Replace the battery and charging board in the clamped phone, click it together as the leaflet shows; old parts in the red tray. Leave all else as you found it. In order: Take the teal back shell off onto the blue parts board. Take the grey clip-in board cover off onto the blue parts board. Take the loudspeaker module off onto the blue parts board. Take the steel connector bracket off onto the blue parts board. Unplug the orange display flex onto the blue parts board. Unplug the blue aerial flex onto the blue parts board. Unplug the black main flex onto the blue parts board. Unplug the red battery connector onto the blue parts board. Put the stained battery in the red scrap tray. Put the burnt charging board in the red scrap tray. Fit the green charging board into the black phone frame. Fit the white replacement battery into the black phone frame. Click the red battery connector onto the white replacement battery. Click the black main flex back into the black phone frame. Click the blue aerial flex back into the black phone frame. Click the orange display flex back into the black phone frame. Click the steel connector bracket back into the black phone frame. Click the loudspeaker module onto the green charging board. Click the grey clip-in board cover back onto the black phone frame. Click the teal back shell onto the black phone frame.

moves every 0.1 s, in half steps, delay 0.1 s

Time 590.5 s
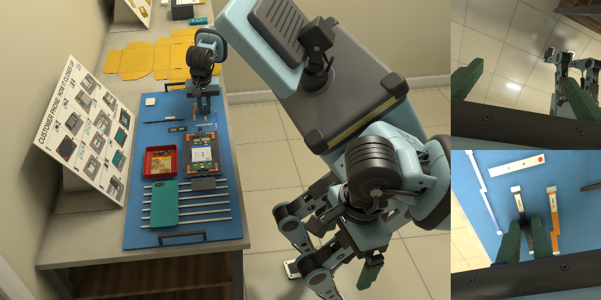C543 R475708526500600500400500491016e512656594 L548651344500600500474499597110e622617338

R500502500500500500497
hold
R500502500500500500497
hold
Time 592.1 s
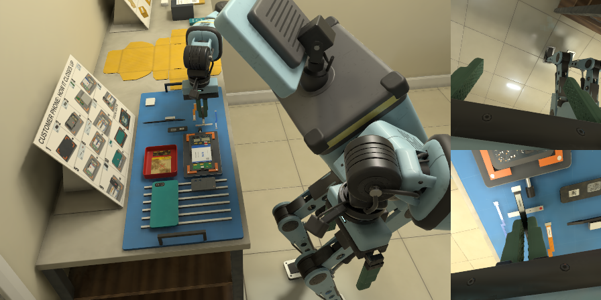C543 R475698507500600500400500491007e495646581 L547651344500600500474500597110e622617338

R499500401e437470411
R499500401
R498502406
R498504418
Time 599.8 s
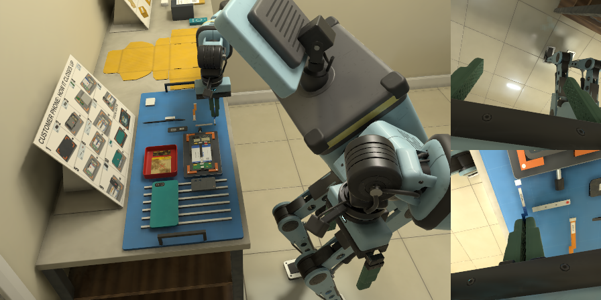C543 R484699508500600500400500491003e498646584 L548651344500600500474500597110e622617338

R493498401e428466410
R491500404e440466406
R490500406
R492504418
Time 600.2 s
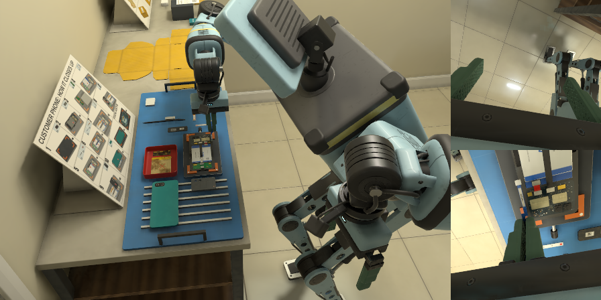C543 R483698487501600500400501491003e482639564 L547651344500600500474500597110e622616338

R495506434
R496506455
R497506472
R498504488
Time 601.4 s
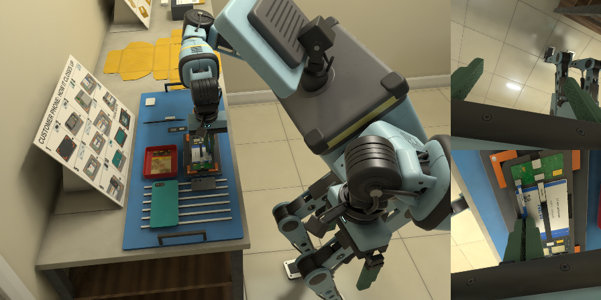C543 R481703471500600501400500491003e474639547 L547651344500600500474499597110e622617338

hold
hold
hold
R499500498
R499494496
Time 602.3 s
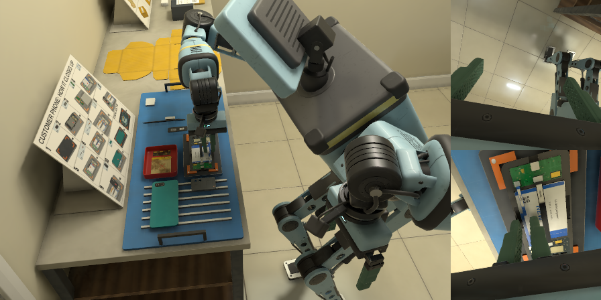C543 R481702470500600500400500491013e474638546 L547651344500600500474499597110e622617338

R502500499500500500487
hold
hold
hold
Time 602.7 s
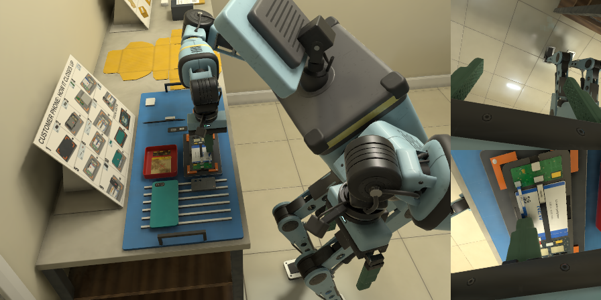C543 R481702470500600501400500491000e474638546 L547651344500600500474499597110e622617338

hold
R500506500
R500512500
R500514500e499500498
R500516500
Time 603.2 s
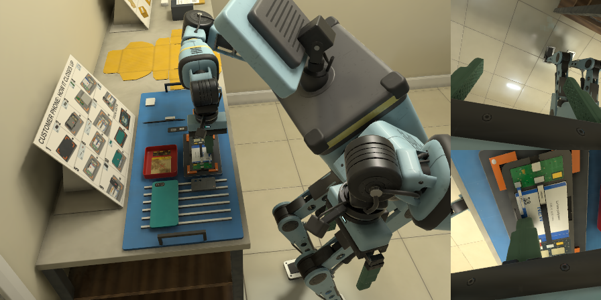C543 R481703470500600500400500491000e473639546 L548651344500600500474499597110e622617338

R498520501
R498522501
R500522500
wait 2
R500514500
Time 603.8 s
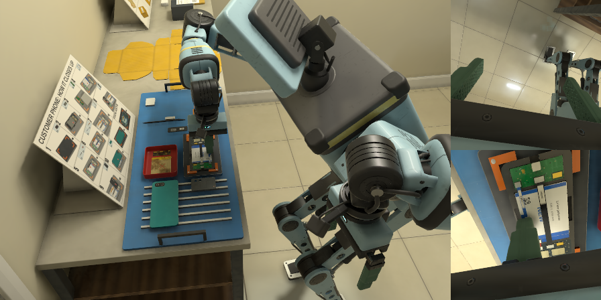C543 R481703470499600500400499491000e473638546 L548651344500600500474499597110e622617338

R500508500
R500498500
R499486503500500500516
R492478521
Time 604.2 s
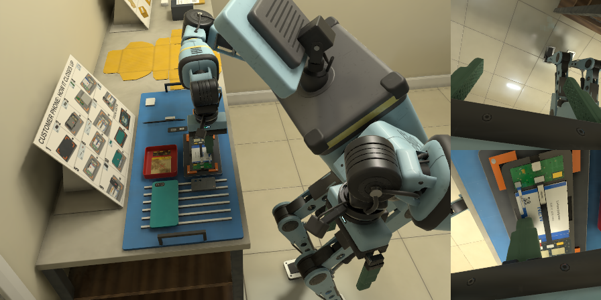C543 R481703470500600501400500491000e473638546 L547651344500600500474499597110e622617338

R485476549
R477482577e535506579
R472488594e546512596
R469494603e555520596
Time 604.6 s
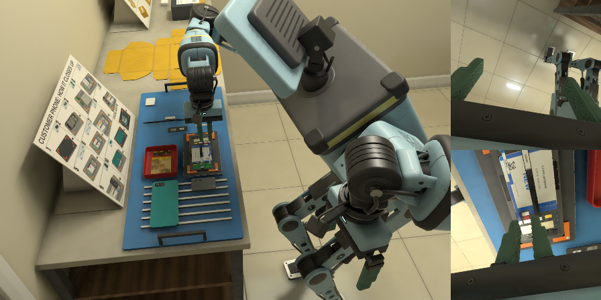C543 R477698483500600500400500491016e478638557 L547651344500600501474499597110e622617338

R469498603e559524590
R469502603
R468504601
R473506589
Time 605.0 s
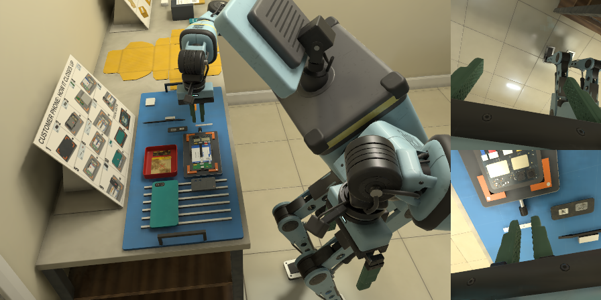C543 R470698505500600500400500491016e491644577 L547651344500600501474499597110e622617338

R478508573
R485510551
R489512531
R494508515
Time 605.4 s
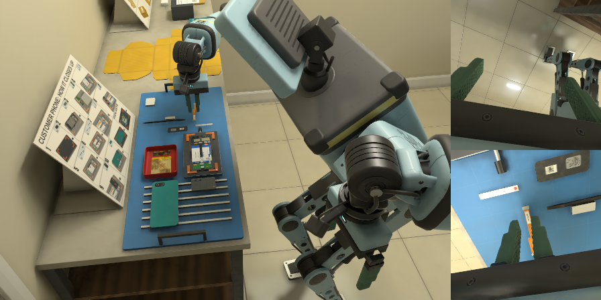C543 R466700519500600500400500491016e501650587 L547651344500600501474499597110e622617338

hold
hold
hold
R500516500
R501532502499502498500
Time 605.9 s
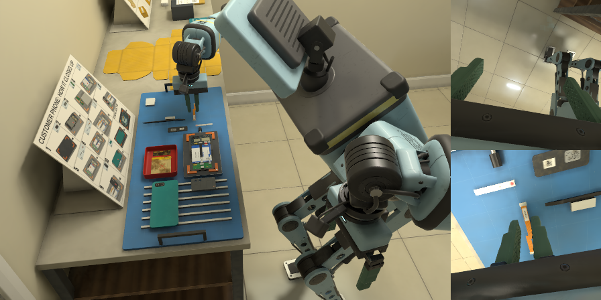C543 R466701520499600500400499491016e502651588 L547651344500600500474499597110e622617338

R501534502
R500526500
R499516498
R500512500
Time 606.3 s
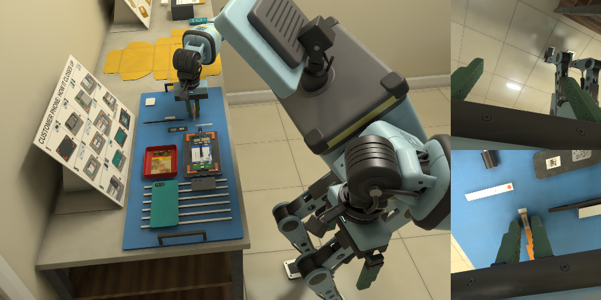C543 R466707520501600500400501492016e502653588 L547651344500600500474499597110e622617338

hold
R500504500500500500497
hold
hold
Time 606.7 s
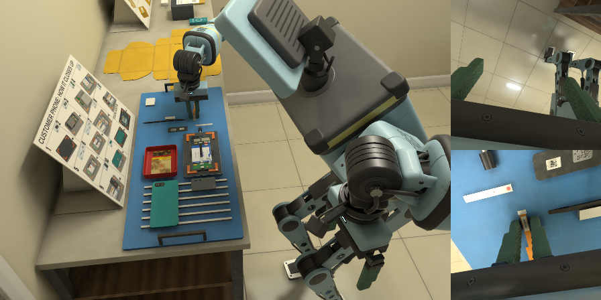C543 R465708520500600500400500492013e502653588 L548651344500600500474499597110e622617338

R501504502500500500497
hold
R503504501502500499497
hold
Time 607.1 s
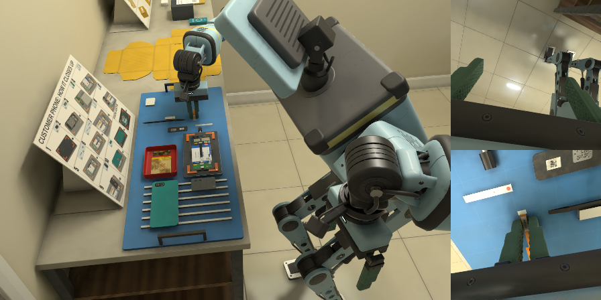C543 R466708520500600500400500492008e503653589 L548651344500600500474499597110e622617338

hold
R500502500
R500494500e499492498
R500484500e503486501
R500470500
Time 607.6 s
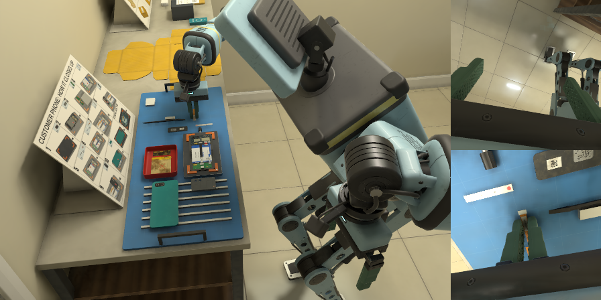C543 R466708520500600500400500492007e502652588 L547651344500600500474499597110e622617338

R501464497
R501468479
R502476455
R503482427
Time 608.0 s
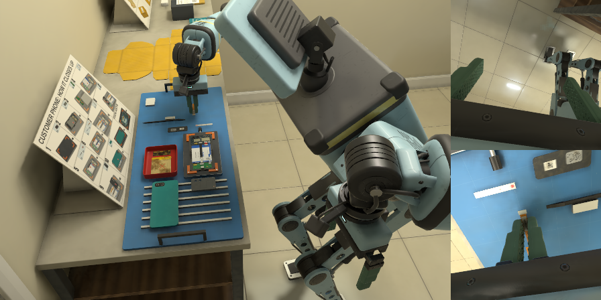C543 R466701519500600500400500492007e501649587 L548651345500600500474500597110e622617338

R506488410
R507494401
R507496399e440466421
R509498398
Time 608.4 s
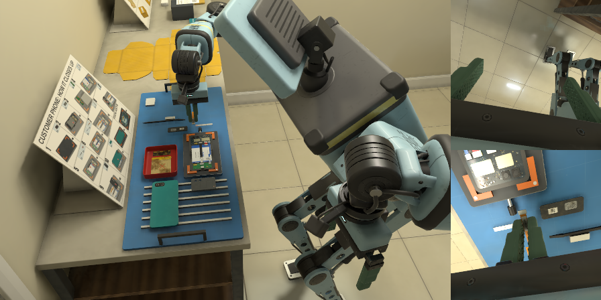C543 R467698500500600501400500492007e488644574 L547651344500600500474500597110e622617338

R509498398
R507502399498498501500
R506504403
R506504416e471488419
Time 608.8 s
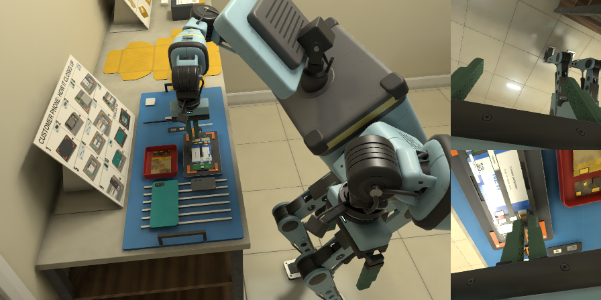C543 R469698478500600501400500491007e477639555 L547651344500600500474500597110e622617338

R505504431e481488435
R503506453
R503508472
R502504487
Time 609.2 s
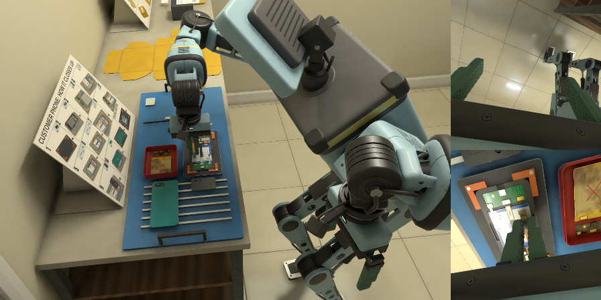C543 R470699463500600501400500491007e472637540 L548651344500600500474500597110e622616338

R501502496
hold
hold
R500506500
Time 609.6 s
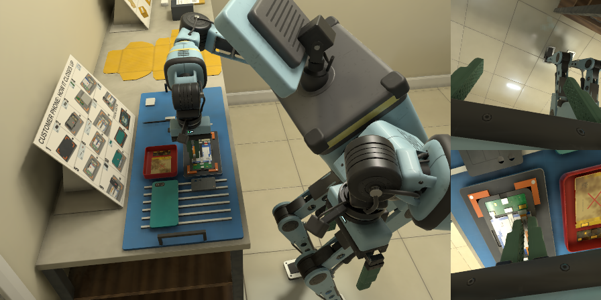C543 R470699461500600500400500491007e471637538 L547651344500600500474499597110e622617338

R500514500498500501500
R500516500
R501512502
R500506500
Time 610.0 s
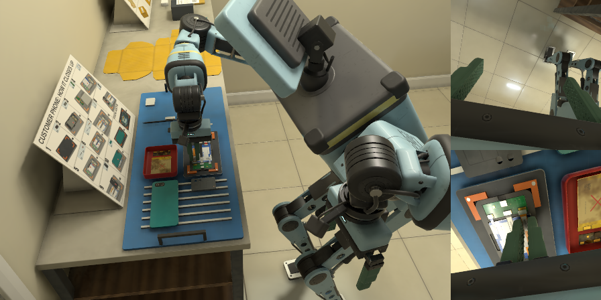C543 R470702461500600499400500491007e471639538 L547651344500600500474499597110e622617338

R500504500500500500506
hold
hold
hold
R499498504
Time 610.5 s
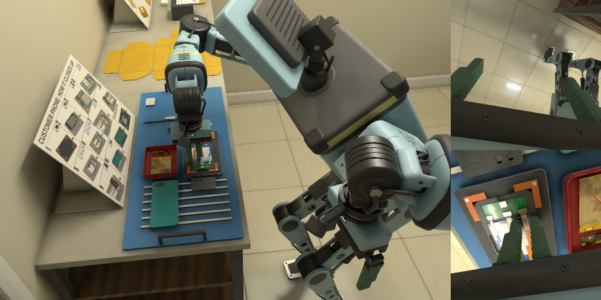C543 R470703461500600500400500491013e471639538 L547651344500600500474499597110e622617338

R498494526
R497492547
R498494539
hold
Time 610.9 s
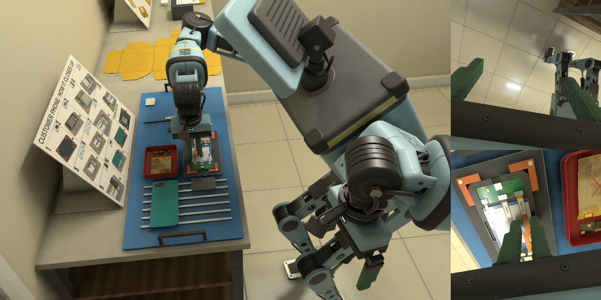C543 R470702468500600499400500491013e472639544 L547651344500600500474499597110e622617338

hold
R499500498502500499487
hold
hold
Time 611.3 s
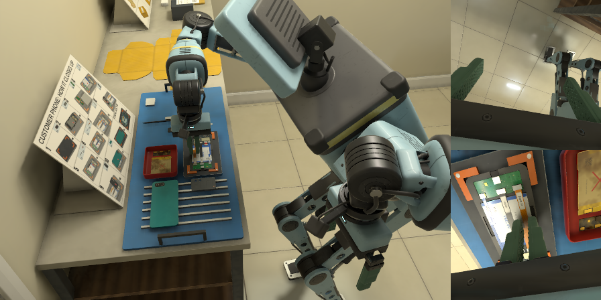C543 R470702468500600500400500491001e473639545 L547651344500600500474499597110e622617338

hold
hold
R500506500
R500512500
R500516500
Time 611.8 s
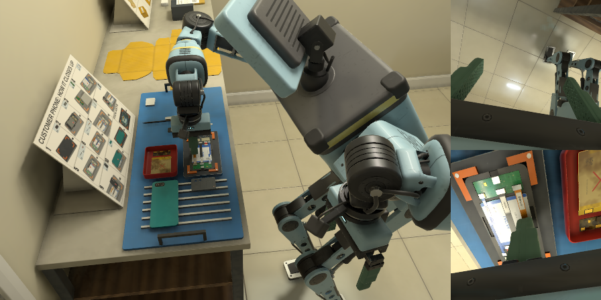C543 R470702468500600500400500491000e473640545 L547651344500600500474499597110e622617338

R500514500
R500518500
R500522500
hold
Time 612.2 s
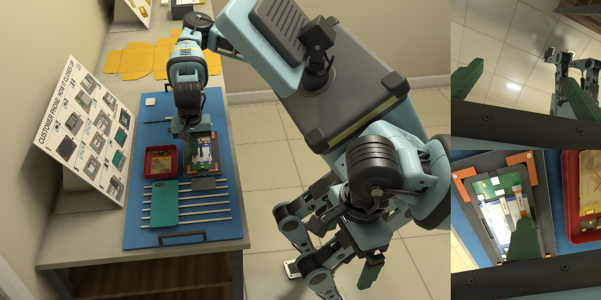C543 R470703468499600500400499491000e473640545 L548651344500600500474499597110e622616338

R500520500
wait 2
R500514500
R500508500
R500498500e503492501
R501486504498500501540
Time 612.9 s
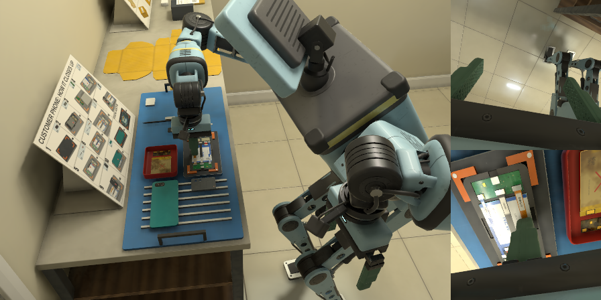C543 R470703468500600500400500491000e473640545 L548651344500600500474499597110e622617338

R503476522498500501540
R506474549500500500540
R509480577500500500540
R513488597500500500536
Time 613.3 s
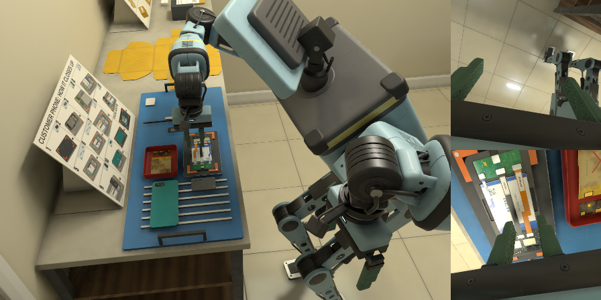C543 R471699475500600499400499491038e475638551 L548651344500600501474499597110e622617338

R514496607e557516601
R514502605e563518595
R514506592e561526583
R511508577e555524564
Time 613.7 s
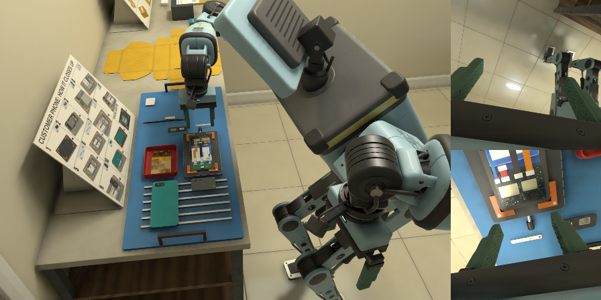C543 R474698498499600499400499491066e487642572 L548651344500600501474499597110e622617338

R507512553
R504512530
R501508515
hold
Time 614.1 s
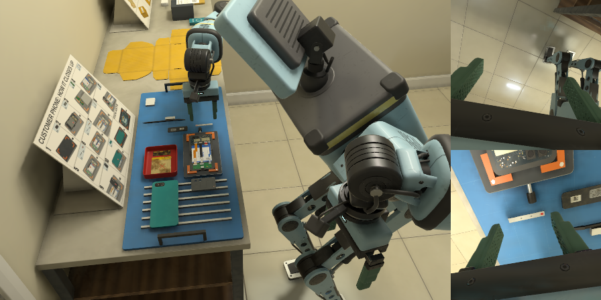C543 R475700508499600499400499491066e496646583 L547651344500600501474499597110e622617338

hold
hold
R500516500
R501530502499500498500
R501532502
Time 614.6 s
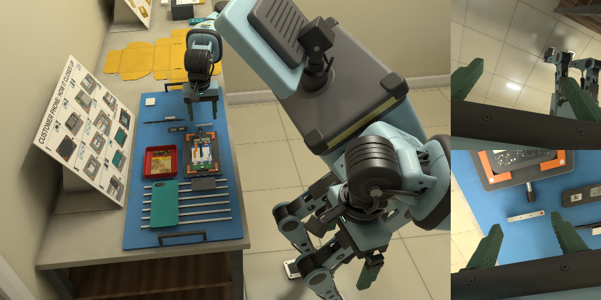C543 R475702508499600500400499491066e496647583 L547651344500600500474499597110e622617338

R498524501500500500500
R500516500
R499510498
R500506500
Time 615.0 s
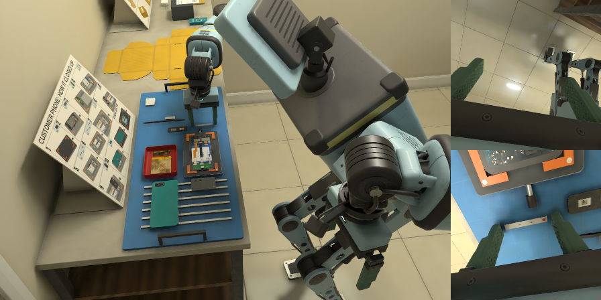C543 R475707509500600500400500491066e496649583 L547651344500600500474499597110e622617338

hold
hold
R500500500500500500479
hold
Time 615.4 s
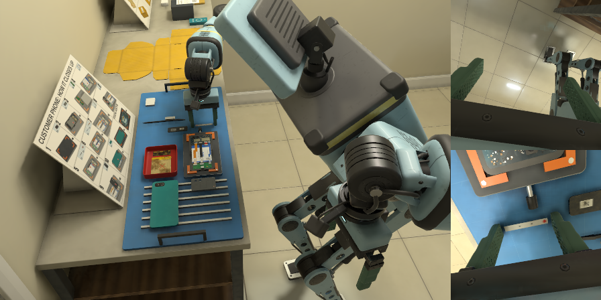C543 R475708509500600500400500491066e496650583 L547651344500600500474499597110e622617338

hold
hold
R500498500
R500490500
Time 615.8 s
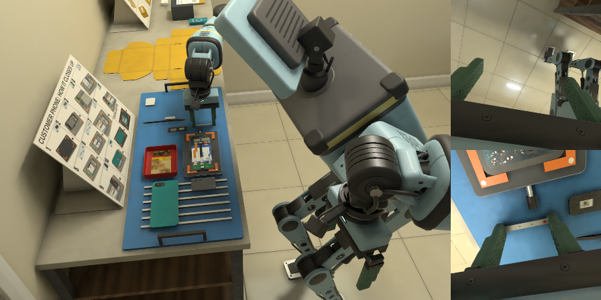C543 R475708509500600500400500491057e496650583 L547651344500600500474499597110e622617338

R500482500
R500472500
R499466496
R499466477
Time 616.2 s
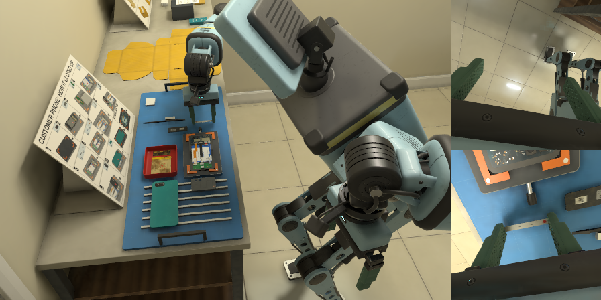C543 R475703509500600499400500491057e496649583 L547651344500600500474499597110e622617338

R500472454e466468461
R499482427
R499490408
R500498410
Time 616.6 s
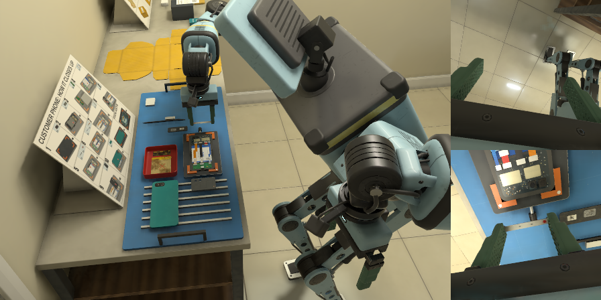C543 R475698496500600500400500491057e489643575 L548651344500600500474500597110e622617338

R500504424
R500508448e473488450
R500510468
R501506485
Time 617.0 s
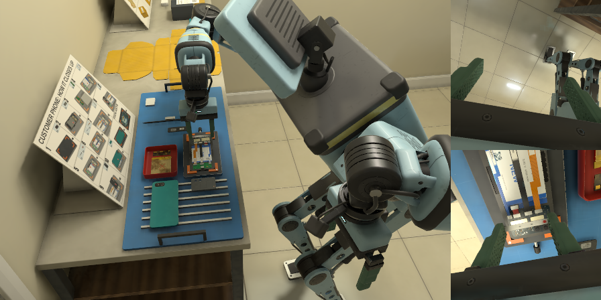C543 R475699482500600500400500491057e479639560 L547651344500600500474500597110e622617338

R501502496
hold
hold
R498508501
R499514503503500501500
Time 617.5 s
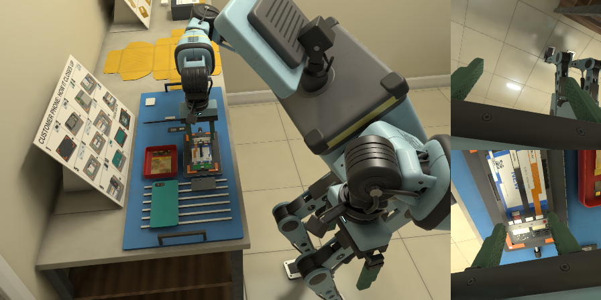C543 R475699481500600499400500491057e479639558 L547651344500600500474499597110e622617338

R499516503
R500512500
R500508500
R500506500500500500510
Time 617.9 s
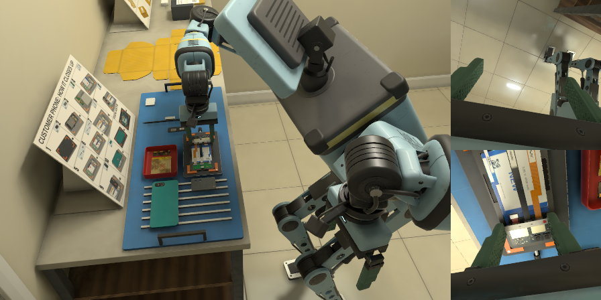C543 R474702481500600501400500491057e478640558 L547651344500600500474499597110e622617338

R500504500500500500508
hold
hold
R502498499
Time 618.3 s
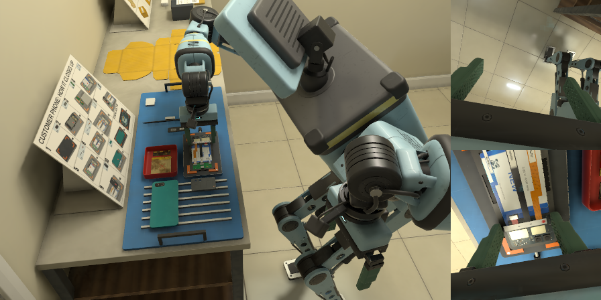C543 R474703481500600501400500491065e478641558 L547651344500600500474499597110e622617338

R500492500
R500488500
R500492500
hold
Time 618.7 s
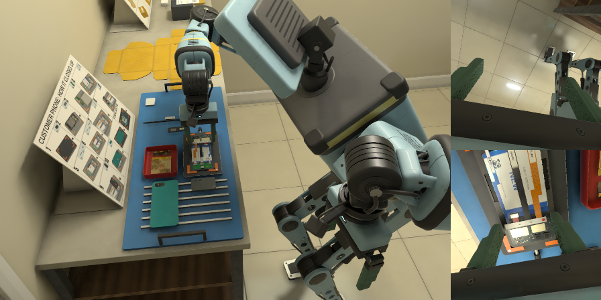C543 R475701481500600501400500491065e478640558 L547651344500600500474499597110e622617338

hold
R500500500500500500465
hold
hold
